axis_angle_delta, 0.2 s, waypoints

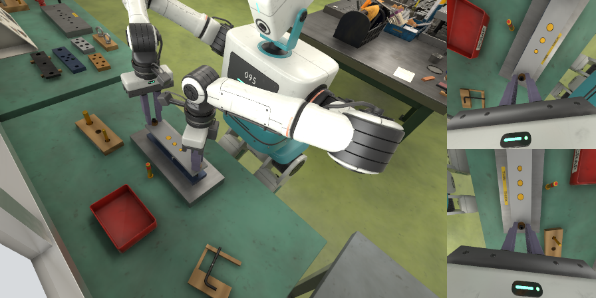R 405 -140 112, 0 0 -100, 100 -9 0, 22. L 389 80 111, 0 0 -100, -75 -66 0, 22. Base. Camera 631 392 647, -48 -44 -76, -77 63 12

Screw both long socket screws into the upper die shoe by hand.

right position: 0.0 0.0 -0.1; rotation: 0.00 0.00 1.00 55.0
left position: 0.0 0.0 0.0; rotation: 0.00 -0.01 1.00 54.9
base: 0.0 0.0 0.0
